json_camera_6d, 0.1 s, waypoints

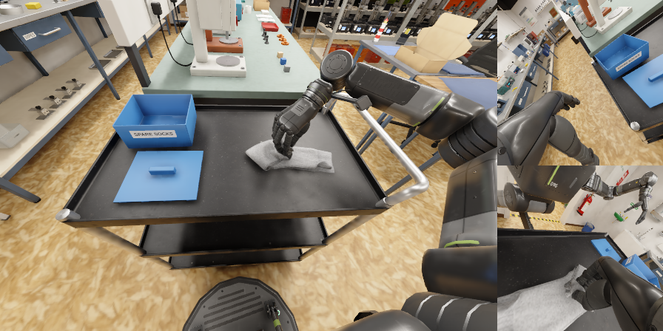R 109 -49 486, -14 67 73, -80 36 -48, 1, tips 16 37 125, 21 53 126, 2 52 126, -13 47 122, -27 49 109. L -462 -11 203, -6 63 78, 18 77 -61, 96, tips 15 13 123, 21 -104 125, 4 -107 126, -12 -107 122, -28 -104 102. Base. Head -16 40. Camera 1230, 5 -63 -78
{"right": {"position": [0.109, -0.049, 0.486], "rotation": [0.584, 0.651, -0.484, -0.800, 0.359, -0.481], "gripper": 0.001, "thumb": [0.016, 0.037, 0.125], "index": [0.021, 0.053, 0.126], "middle": [0.002, 0.052, 0.126], "ring": [-0.013, 0.047, 0.122], "little": [-0.027, 0.049, 0.109]}, "left": {"position": [-0.462, -0.011, 0.203], "rotation": [0.982, -0.105, 0.155, 0.178, 0.773, -0.609], "gripper": 0.096, "thumb": [0.015, 0.013, 0.123], "index": [0.021, -0.104, 0.125], "middle": [0.004, -0.107, 0.126], "ring": [-0.012, -0.107, 0.122], "little": [-0.028, -0.104, 0.102]}, "base": [0.000, 0.000, 0.000], "head": [-0.273, 0.697]}

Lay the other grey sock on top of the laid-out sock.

{"right": {"position": [0.109, -0.052, 0.482], "rotation": [0.584, 0.651, -0.484, -0.800, 0.362, -0.478], "gripper": 0.000, "thumb": [0.016, 0.038, 0.123], "index": [0.020, 0.059, 0.125], "middle": [0.003, 0.064, 0.126], "ring": [-0.014, 0.068, 0.124], "little": [-0.030, 0.066, 0.110]}, "left": {"position": [-0.462, -0.011, 0.203], "rotation": [0.982, -0.106, 0.154, 0.179, 0.773, -0.609], "gripper": 0.096, "thumb": [0.015, 0.013, 0.123], "index": [0.021, -0.106, 0.125], "middle": [0.004, -0.107, 0.126], "ring": [-0.012, -0.106, 0.122], "little": [-0.028, -0.104, 0.103]}, "base": [-0.001, 0.000, 0.001], "head": [-0.272, 0.693]}
